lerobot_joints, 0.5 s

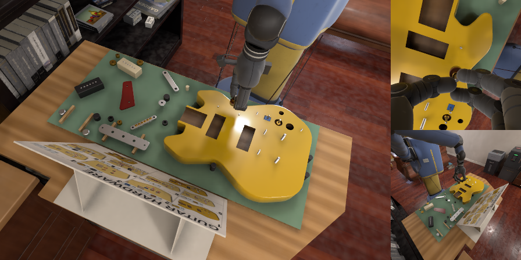R joints 125 9 -111 105 -67 29 -21, 660 112 118, -1 -2 -100, -89 -45 2, 0, tips 0 -10 158, 15 10 160, -15 2 157. Torso joints 549. Base. Camera 1154 244 716, -47 -24 -85, -56 82 8
{"j1.pos": 124.6, "j2.pos": 8.5, "j3.pos": -111.1, "j4.pos": 105.4, "j5.pos": -67.1, "j6.pos": 29.2, "j7.pos": -20.8, "grip.pos": 0, "thumb_x.pos": 0.0, "thumb_y.pos": -10.4, "thumb_z.pos": 158.4, "index_x.pos": 15.2, "index_y.pos": 10.4, "index_z.pos": 160.3, "middle_x.pos": -15.2, "middle_y.pos": 2.3, "middle_z.pos": 157.0, "t1.pos": 549.2, "forward.pos": 0.0, "left.pos": 0.0, "turn_left.pos": 0.0}

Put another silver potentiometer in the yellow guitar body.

{"j1.pos": 123.8, "j2.pos": -3.7, "j3.pos": -106.9, "j4.pos": 98.5, "j5.pos": -67.2, "j6.pos": 31.2, "j7.pos": -16.1, "grip.pos": 0, "thumb_x.pos": 0.0, "thumb_y.pos": -1.9, "thumb_z.pos": 153.0, "index_x.pos": 15.2, "index_y.pos": -0.5, "index_z.pos": 154.3, "middle_x.pos": -15.2, "middle_y.pos": 0.7, "middle_z.pos": 155.3, "t1.pos": 549.2, "forward.pos": 0.0, "left.pos": 0.0, "turn_left.pos": 0.0}
